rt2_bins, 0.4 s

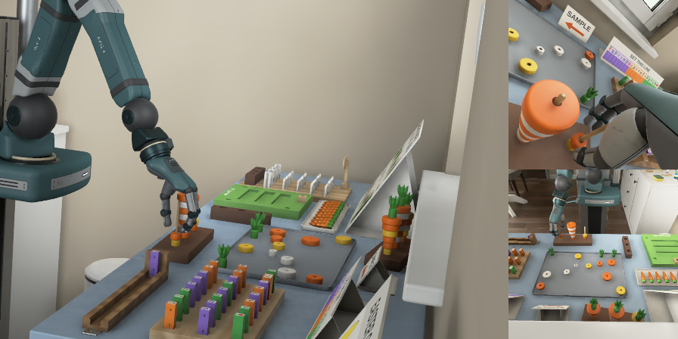R 492 -173 73, 0 0 -100, 92 -40 0, 33, tips 15 24 124, 24 71 125, 7 71 125. Base. Camera 1016 -1806 515, -22 96 -18, 97 24 10

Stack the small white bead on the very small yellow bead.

0 137 131 191 128 127 132 163 128 128 128 128 128 128 128 128 128 128 128 128
